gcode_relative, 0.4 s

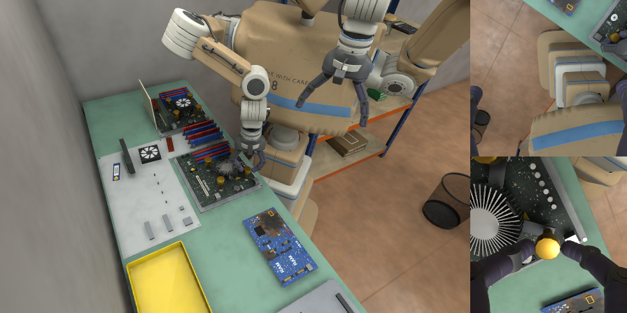R 285 -35 65, 0 0 -100, -41 91 0, 24, tips 0 -21 144, 0 20 145. L 279 154 352, 0 0 -100, 0 -100 0, 126, tips 0 75 146, 0 -74 147. Base. Camera 846 180 719, -64 -30 -71, -45 89 3

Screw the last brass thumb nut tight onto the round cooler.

T1 G91 G1 X0.7 Y-0.2 Z-0.8 A0.2 B0.0 C51.2 S27.4
T1 M100 (thumb) 0.0 -1.5 0.6
T1 M100 (index) 0.0 3.4 0.3
